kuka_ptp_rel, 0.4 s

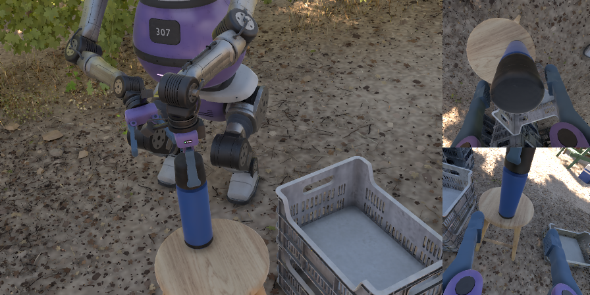R joints 45 1 -69 74 -163 30 -152, 570 177 640, 59 69 -42, 76 -65 0, 100. L joints 76 17 -47 25 49 -93 130, 685 347 688, 0 0 -100, -79 -62 0, 90. Torso joints 22. Camera 1499 849 1414, -73 -37 -58, -41 91 -7

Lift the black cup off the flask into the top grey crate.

R: GRIP(100.0)
L: PTP_REL {A1 0.56, A2 0.70, A3 -0.89, A4 1.33, A5 1.12, A6 -1.13, A7 -29.53}
